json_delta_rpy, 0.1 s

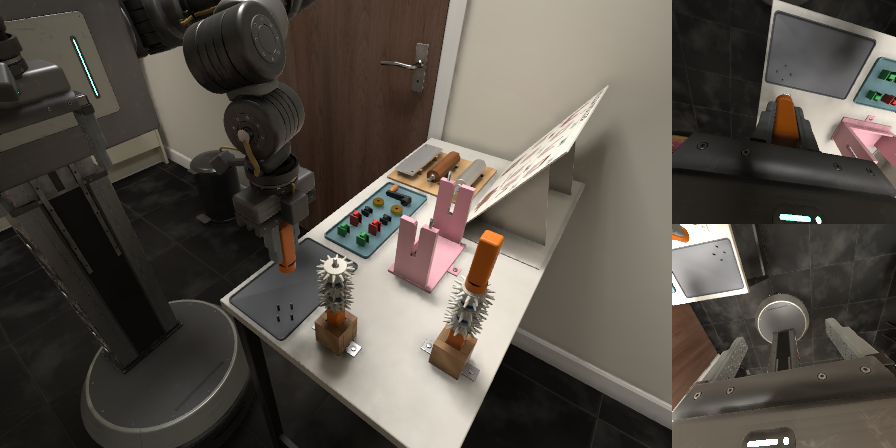R 373 -106 335, 0 0 -100, 0 -100 0, 110. L 559 71 181, 0 0 -100, 8 100 0, 24. Base. Camera 855 -218 562, -44 64 -63, 83 56 -1

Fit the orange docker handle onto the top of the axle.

{"left": {"position": {"x": 13.9, "y": 1.8, "z": 18.5}, "grip": 0.16}}
